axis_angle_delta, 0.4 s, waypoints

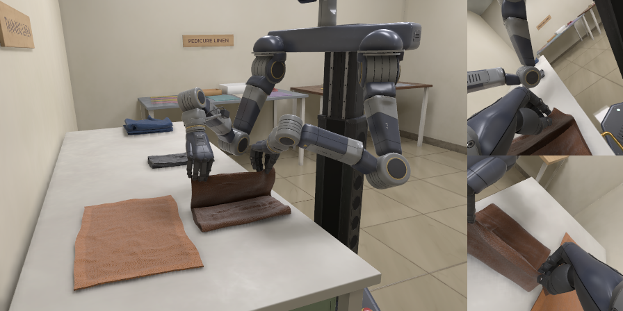R 495 -132 924, -5 -22 -97, 41 88 -22, 0, tips 16 37 125, 21 51 126, 4 49 125, -13 47 122, -27 49 110. L 301 -40 919, -13 -27 -95, 40 86 -30, 0, tips 15 -42 125, 22 -56 127, 1 -54 128, -13 -48 122, -27 -48 109. Base. Camera 1175 675 1301, -68 -67 -28, -70 72 -3

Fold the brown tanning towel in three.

right position: 1.8 3.5 -1.4; rotation: -0.90 0.43 0.02 4.6; thumb: 0.6 4.3 -2.5; index: -0.3 -2.6 -1.3; middle: 0.1 -1.2 -0.7; ring: 0.0 0.0 0.0; little: 0.0 0.0 0.0
left position: 1.6 3.5 -1.2; rotation: -0.90 0.44 0.00 6.2; thumb: 0.7 -4.3 -2.6; index: -0.3 2.8 -1.4; middle: 0.4 1.8 -0.9; ring: 0.0 0.1 -0.1; little: 0.0 0.0 0.0
base: 0.0 0.0 0.0
